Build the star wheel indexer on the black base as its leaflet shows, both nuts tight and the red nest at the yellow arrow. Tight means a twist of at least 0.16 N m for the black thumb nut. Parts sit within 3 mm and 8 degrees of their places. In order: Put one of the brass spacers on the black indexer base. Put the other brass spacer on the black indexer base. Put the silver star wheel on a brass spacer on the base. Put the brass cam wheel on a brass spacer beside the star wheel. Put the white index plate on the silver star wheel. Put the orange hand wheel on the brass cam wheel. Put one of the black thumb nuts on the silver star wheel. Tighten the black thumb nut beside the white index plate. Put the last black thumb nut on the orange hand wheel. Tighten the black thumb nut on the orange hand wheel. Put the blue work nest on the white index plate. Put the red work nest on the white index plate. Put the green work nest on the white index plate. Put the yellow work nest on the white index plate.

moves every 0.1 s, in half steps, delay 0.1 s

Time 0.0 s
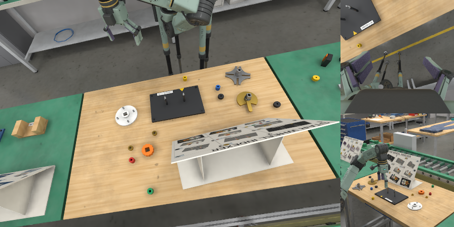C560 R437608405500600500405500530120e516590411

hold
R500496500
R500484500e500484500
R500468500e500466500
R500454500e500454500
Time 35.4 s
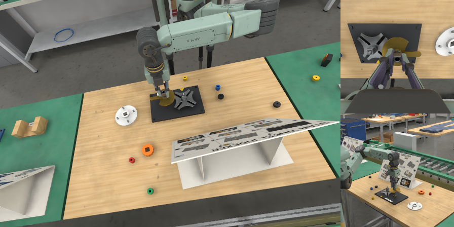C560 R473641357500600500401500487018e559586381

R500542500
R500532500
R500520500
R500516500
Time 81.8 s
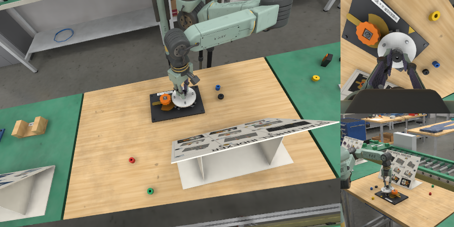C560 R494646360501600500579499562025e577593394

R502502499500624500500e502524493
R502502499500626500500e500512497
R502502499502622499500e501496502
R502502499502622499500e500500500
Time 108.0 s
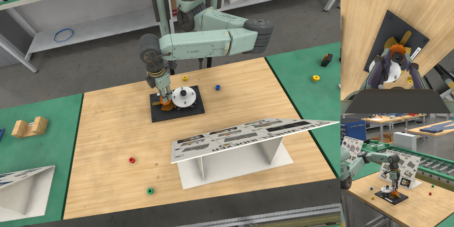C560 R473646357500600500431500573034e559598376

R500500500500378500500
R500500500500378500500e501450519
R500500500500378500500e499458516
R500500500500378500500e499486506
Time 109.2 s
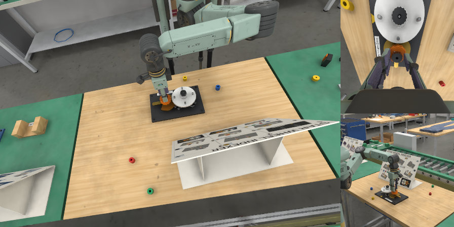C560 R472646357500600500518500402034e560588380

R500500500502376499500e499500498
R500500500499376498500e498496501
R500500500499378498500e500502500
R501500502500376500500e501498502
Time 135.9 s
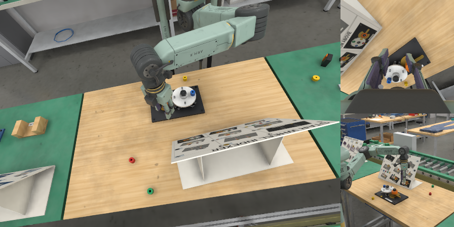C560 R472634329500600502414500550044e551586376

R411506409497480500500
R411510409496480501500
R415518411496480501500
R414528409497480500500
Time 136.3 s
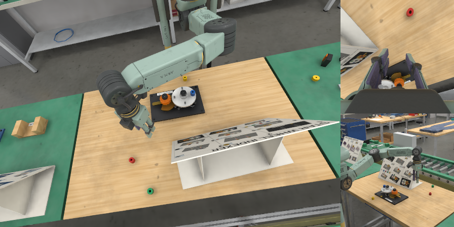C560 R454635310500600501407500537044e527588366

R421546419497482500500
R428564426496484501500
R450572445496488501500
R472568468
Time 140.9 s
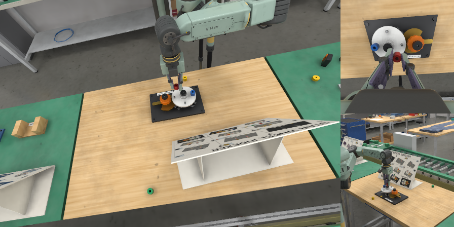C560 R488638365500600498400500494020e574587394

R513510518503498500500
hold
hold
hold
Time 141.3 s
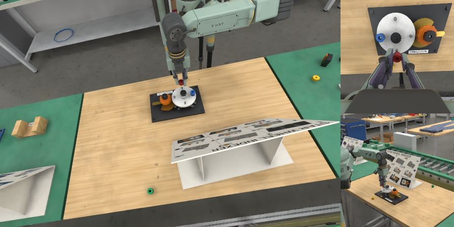C560 R492640371500600500400500492020e578588398

R502508499
R502516499
R502520499
R500518500
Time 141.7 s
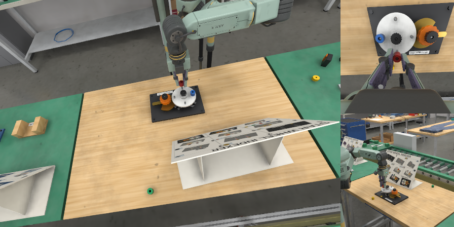C560 R492643370500600500400500492020e578589397

R500518500
R500518500
R500518500
R500516500
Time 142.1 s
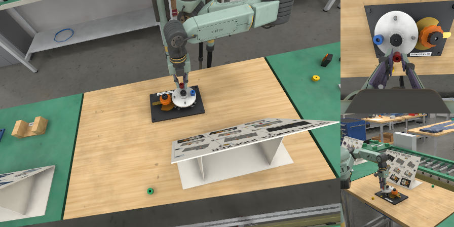C560 R492646370500600500400500492020e578591397

R500516500
R500514500
R500508500
hold
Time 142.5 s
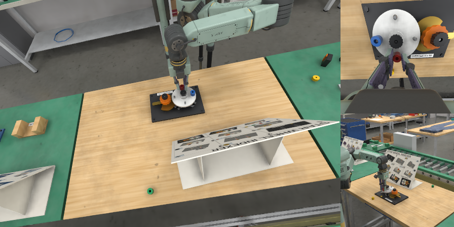C560 R492649370500600500400500492020e579592397

hold
R500502500500500500524
hold
hold
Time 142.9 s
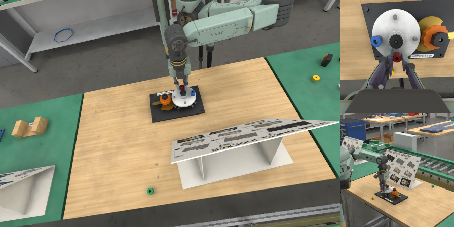C560 R492650370500600500400500492023e579592397

hold
hold
hold
R500486500
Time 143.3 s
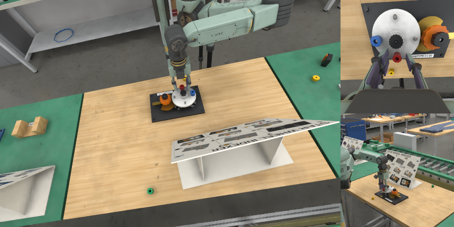C560 R492650370500600500400500492044e579592397

R500464500
R500446500
R500444500
R500460500
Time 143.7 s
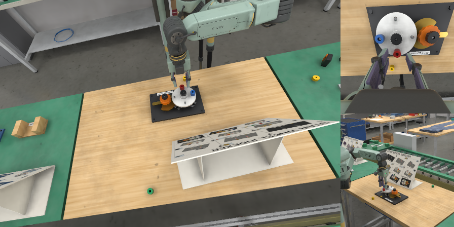C560 R492642370500600500400500492044e578590397

R500480500502500499500
hold
hold
hold
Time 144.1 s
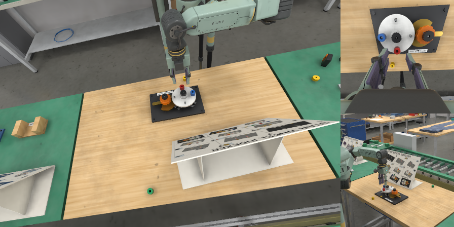C560 R492638370500600500400500492044e577587398

B500499500
B500496502
B500492504
B500488505
B500484507
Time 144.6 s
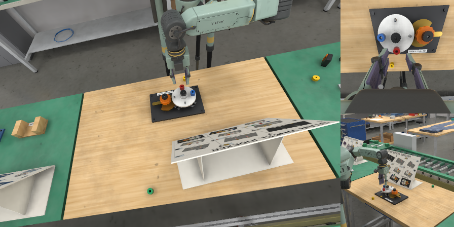C560 R491638370500600500400500491044e576587398

B499479509
B499475511
R498500501 B500472512
B500469513
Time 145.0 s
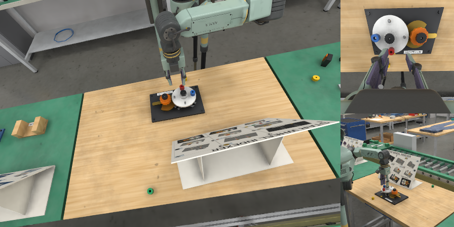C560 R486638369500600500401500489044e571588399

B500467515
B500464516
B500460518
B499458518
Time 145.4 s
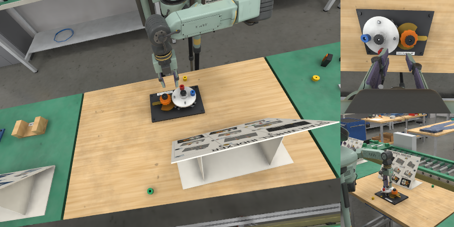C560 R479638367500600500401500485044e562587400

B499456519
B500457519
B500456519
B500454520
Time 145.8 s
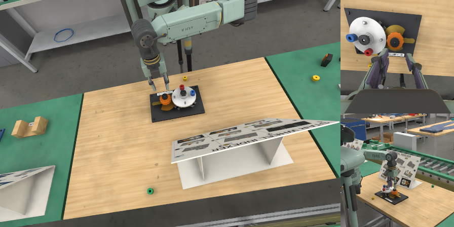C560 R469638364500600500402500480044e550587401

B500454520
B500454520
B500455520
B500457519
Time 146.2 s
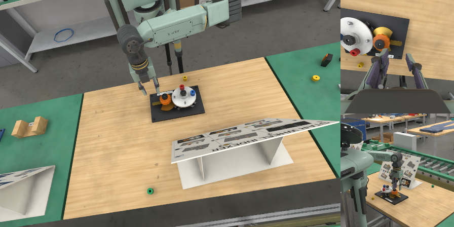C560 R457638359500600500404500474044e536587401

B500458519
B499459518
B499462516
B500464516
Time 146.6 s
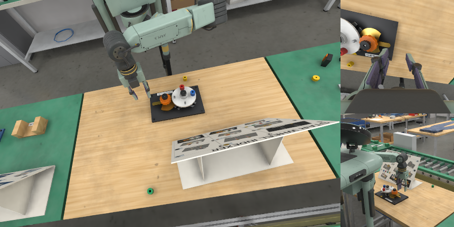C560 R448638354500600500405500468044e524587401

B500468514
B500470513
B499474512
B500477510
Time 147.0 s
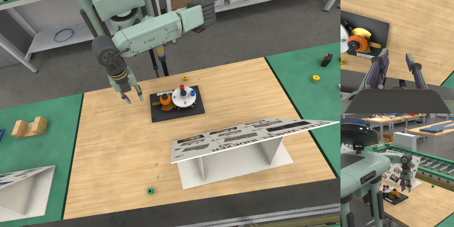C560 R440638350500600500407500464044e515587400

B500481508
B500485507
B499489505
B500493503
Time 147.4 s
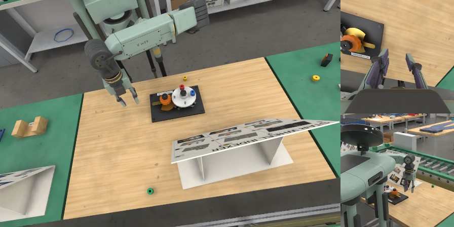C560 R436638348500600500408500462044e509587400

hold
hold
hold
hold
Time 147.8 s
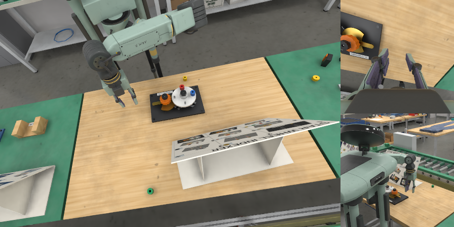C560 R435638347500600500408500461044e508587399

hold
R507502472500502500500
R514504445
R522508412500504500500
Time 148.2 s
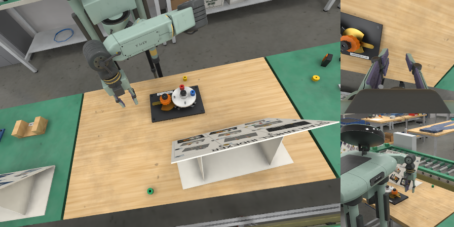C560 R436638346500600500408500462044e508588399

R527512391500506500500
R532512378499508498500
R531512376497508500500
R532510375497506500500
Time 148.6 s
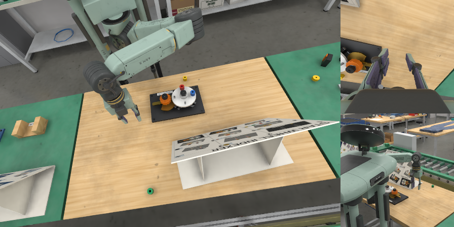C560 R441640325500600501406500465044e504591388

R533512376497506500500
R532512378497508500500
R531512376497508500500
R531512373496506498500
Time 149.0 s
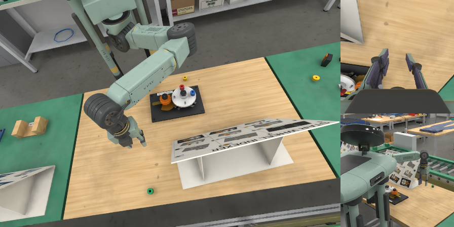C560 R448642299499600501405500470044e496595373

R532514375496506498500
R530522379496506498500
R527532388499506498500
R519540421498504497500
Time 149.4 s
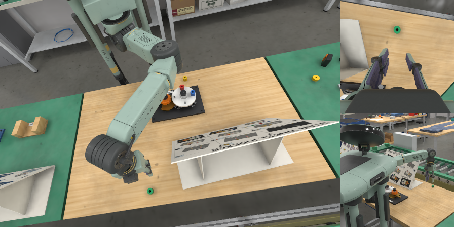C560 R454645273499600501403499475044e481598358

R511542455496502498500
R506528481496502498500
hold
hold
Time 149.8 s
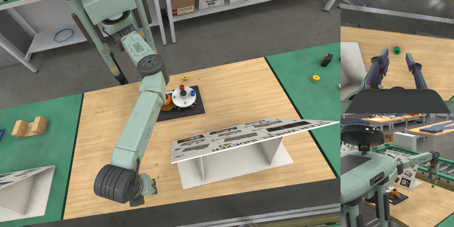C560 R457653262500600501403500477044e471603350

hold
R503522500
R503544500498500501500
R503550500
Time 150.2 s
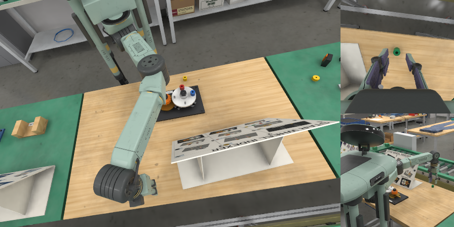C560 R457654262500600500403500477044e472604350

R500536500
R500518500
hold
hold
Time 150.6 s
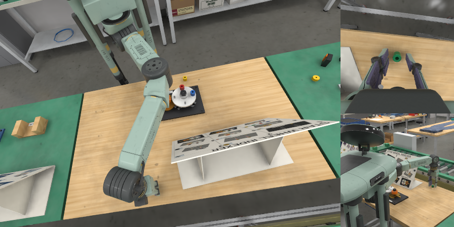C560 R457662262500600500403500477044e474608351

hold
R500500500500500500460
R500500500500500500460
R500500500500500500460
R500500500500500500461
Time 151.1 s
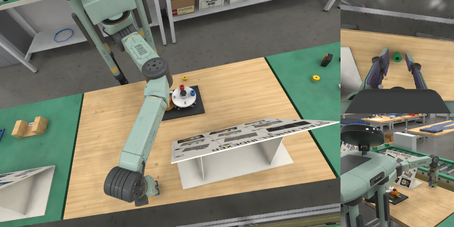C560 R458662262500600500403500477039e474608351

hold
hold
hold
hold
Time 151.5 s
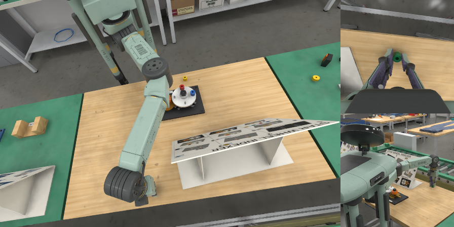C560 R458662262500600500403500477020e474608351

hold
hold
R500494500
R500470503
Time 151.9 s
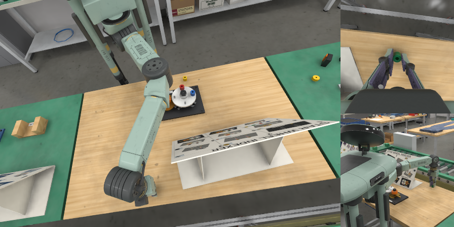C560 R458662262500600500403500477020e474608351

R498438511502500499500
R500414540
R500408574500502500500
R502424605500502500500
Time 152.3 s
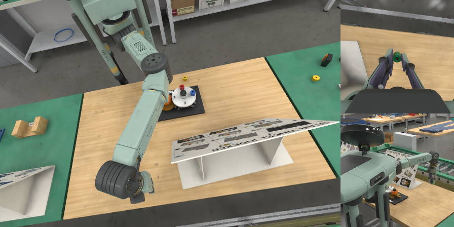C560 R457651265500600500403500477020e476602353

R502446625
R501468633504504502500
R505480638504504502500
R513490639
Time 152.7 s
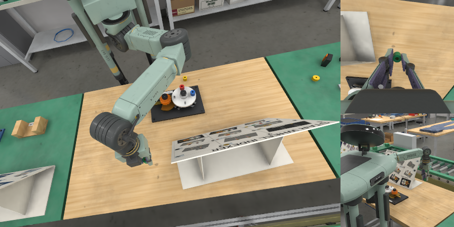C560 R457639289501600498402501479020e494594371

R527496631504502502500
R554500624504504502500
R579500611
R590500603503502500500e542510621
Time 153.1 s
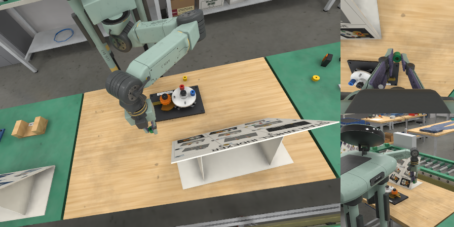C560 R463638317501600499402501481020e508593394

R595500599503504500500e533512622
R597500598e517492629
R596502593e507488628
R577510575502502499500e502500600
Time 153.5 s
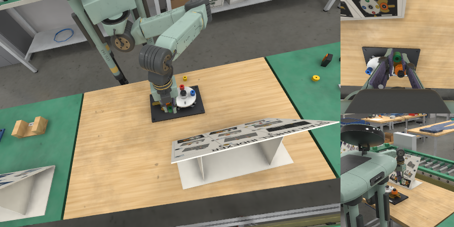C560 R483637338500600499401500484020e515595420

R551516549e502514563
R526514525502502499500
R509506508
hold
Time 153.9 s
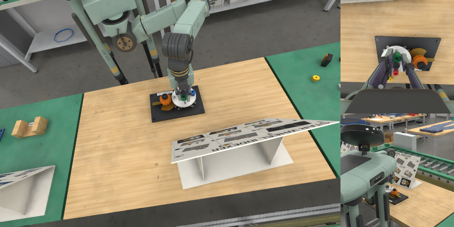C560 R494640349501600500401501485020e515596436

hold
R502508499500500503500
R503514498
R503518498
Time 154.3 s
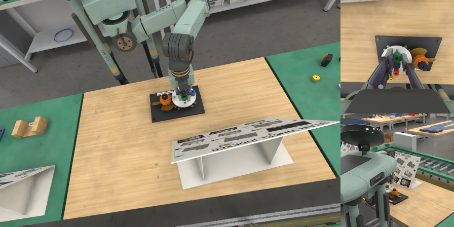C560 R494640349500600500401500485020e515597436

R502518499
R500518500
R500518500
R500518500
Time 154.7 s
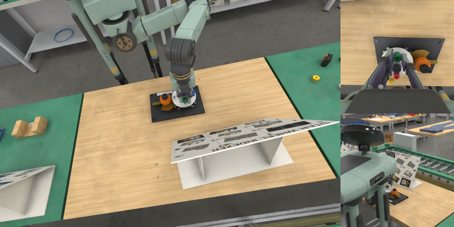C560 R495644349500600500401500485020e516599436

R500518500
R500516500
R500516500
hold
